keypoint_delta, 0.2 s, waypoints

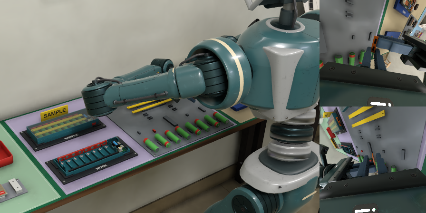R 153 850 1526, -58 70 -42, 56 71 42, 20. L 158 853 1490, 57 71 42, 57 -70 43, 11. Base. Camera 934, 2 52 86, 100 -5 0

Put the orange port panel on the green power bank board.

R499502499503505503495496498 L500500500494507496506493505 B500500500
